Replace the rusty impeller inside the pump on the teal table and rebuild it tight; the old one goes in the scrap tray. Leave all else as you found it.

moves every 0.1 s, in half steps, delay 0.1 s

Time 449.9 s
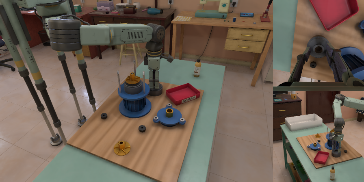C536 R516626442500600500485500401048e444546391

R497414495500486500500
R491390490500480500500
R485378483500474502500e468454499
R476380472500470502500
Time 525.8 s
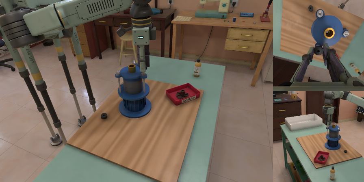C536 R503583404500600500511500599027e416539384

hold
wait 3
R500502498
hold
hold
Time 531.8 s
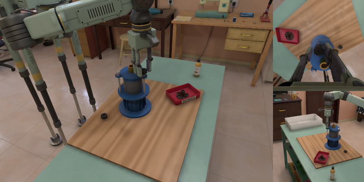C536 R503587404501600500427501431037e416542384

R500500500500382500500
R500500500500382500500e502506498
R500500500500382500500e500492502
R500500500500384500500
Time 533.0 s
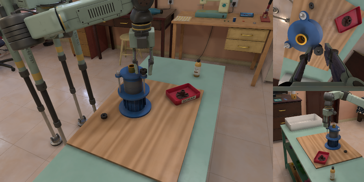C536 R502587404500600500600500506037e416540384

R500502498500382500500e500498500
R500500500500382500500
R500500502500384500500
R500500500500382500500
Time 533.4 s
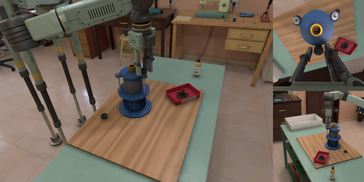C536 R503587404500600500553500585037e416543383

R500500500500392500463
R500498500500432500500
R502500500500472500500
hold
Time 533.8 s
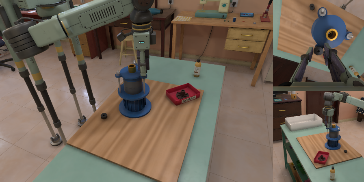C536 R503587404500600500504500600028e417546383

hold
R500500500
hold
hold
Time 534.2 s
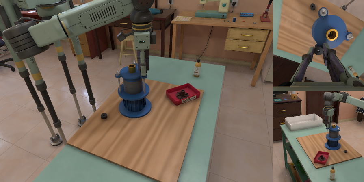C536 R503587404500600500504500600027e417546383

hold
hold
R500500500500548500500
R500500500500594500500e486446510
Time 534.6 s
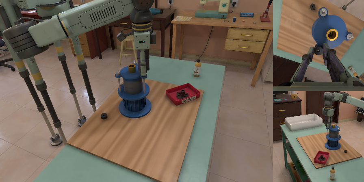C536 R503587404500600500507500600027e417546383

R500500500500616500500
R500500500500614500500e490450513
R500500500500616500500e495474507
R500500500500616500500
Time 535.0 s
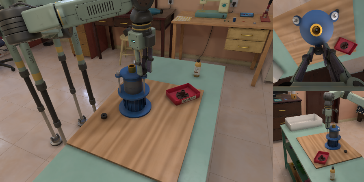C536 R503587404500600500583500555027e415535385

R500500500500620500500
R500500500500618500500
R502500500500620500500e499480506
R502500500500618500500e501486504
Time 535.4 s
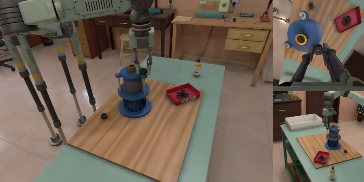C536 R503587404500600500596500473027e414530387

R502500500500616500500e504506499
R502500500500616500500
R502500500500616500500e505510497
R502500500500616500500e505508497
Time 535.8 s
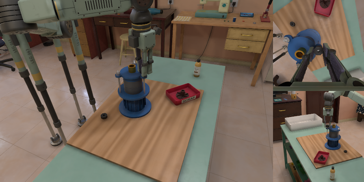C536 R503587404500600500544500410027e414530387

R502502500500618500500
R502502500500618500500e502500500
R502502500500618500500
R502502500500618500500e503510496
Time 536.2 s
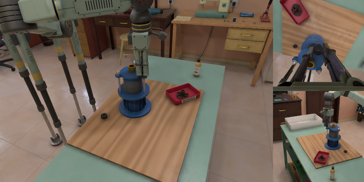C536 R503587404500600500461500408027e414530387

R502502500500616500500e502506498
R502502498500616500500e500500500
R502502498500618500500e500502500
R502502498500618500500
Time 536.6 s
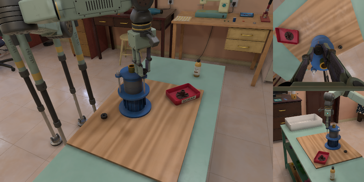C536 R503587404500600500406500467027e414530387

R502502500500618500500e500506498
R500502500500616500500e500504498
R500502498500618500500
R500502498500610500500
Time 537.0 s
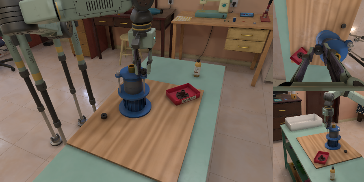C536 R503587404500600500413500549027e414529387

R500502498500572500500
hold
hold
hold
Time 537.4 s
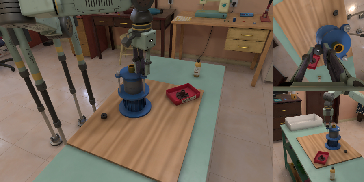C536 R503587404500600500432500574027e414526389

R500502500500500500510
hold
hold
hold
R500498500
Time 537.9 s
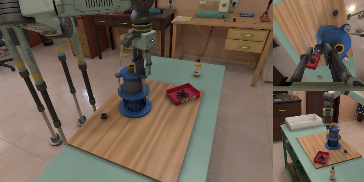C536 R503587404500600500433500574037e414526389

hold
R500500500500474500500
R500500500500430500500
R500500500500396500500e502536486
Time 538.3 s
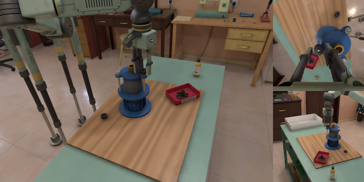C536 R503587404500600500418500557037e414528388

R500500500500382500500
R500500500500384500500
R500500500500384500500
R500500500500382500500
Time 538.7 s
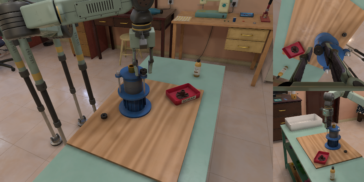C536 R503587404500600500401500488037e414533386

R500502500500382500500
R500500500500382500500
R500500500500382500500e507532493
R500500500500384500500e502508498
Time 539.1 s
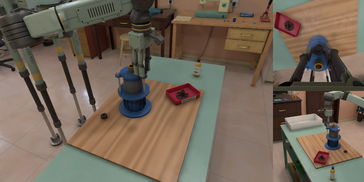C536 R503587404500600500453500412037e416541384

R500502500500384500500e500498500
R500500500500384500500
R500500500500382500500e500500500
R500500500500384500500e498492502
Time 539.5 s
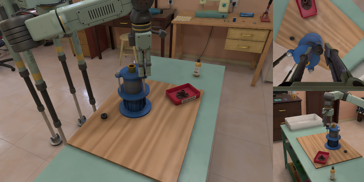C536 R503587404500600500526500403037e416542384

R500500500500386500500
R500500500500384500500e500500500
R500502500500382500500e500492502
R500500500500382500500
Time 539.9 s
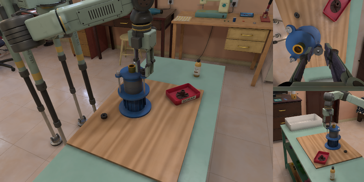C536 R503587404500600500593500463037e416541384

R500500500500382500500
R500500500500384500500e500494502
R500500500500382500500
R500498500500384500500
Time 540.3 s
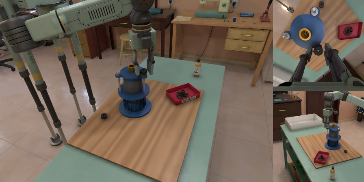C536 R503587404500600500593500537037e416542384

R500500500500384500500e500492502
R500500500500382500500
R500498500500382500500e502500500
R500502500500408500463
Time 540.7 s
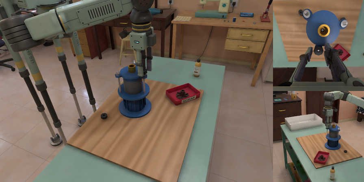C536 R503587404500600500534500594037e416541384

R500502500498454500500
hold
hold
hold
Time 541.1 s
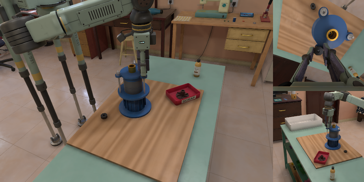C536 R503587404500600500504500600028e416543384

hold
hold
hold
hold
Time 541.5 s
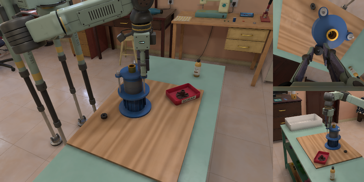C536 R503587404500600500504500600027e416543384

hold
R500500500500546500500
R500500500500594500500
R500500500500616500500
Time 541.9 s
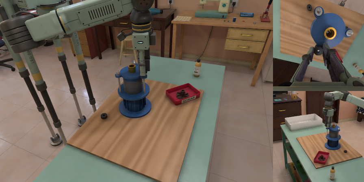C536 R503587404500600500535500594027e416541384

R500500500500618500500
R500500500500618500500
R500500500500616500500
R500500500500616500500
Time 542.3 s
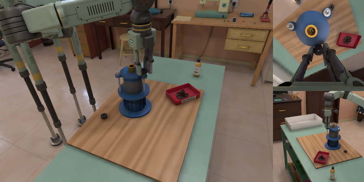C536 R503587404500600500594500535027e415535385

R500500500500616500500
R502500500500616500500e497480506
R502500500500620500500e500498500
R502500500500618500500
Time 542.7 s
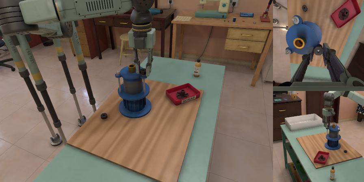C536 R503587404500600500588500453027e414531387

R502500500500616500500e500502500
R502500500498618500500e500500500
R502500500498618500500e500506498
R502500500498616500500e500504498
